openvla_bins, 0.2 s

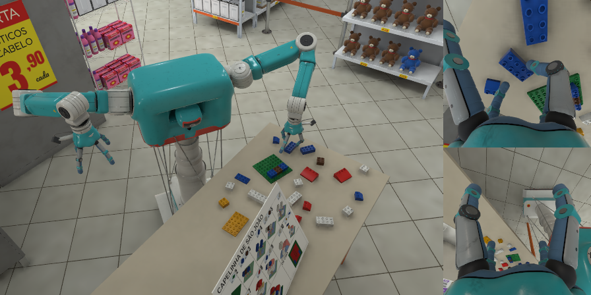R -435 29 1149, 3 71 70, 40 -65 64, 126, tips 0 -73 123, 72 0 123, 0 72 123, -72 0 123. L 326 -26 1571, 4 72 69, 77 42 -48, 44, tips 0 28 123, 96 0 108, 0 -29 123, -92 0 112. Base. Camera 1137, -3 -71 -70

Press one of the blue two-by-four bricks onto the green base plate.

128 128 128 128 128 128 255 128 128 128 128 128 128 128 128 128 128 128 128 128 135 136 128 129 129 88 128 128 128 128 128 128 128 128 128 128 128 128 128 128 128
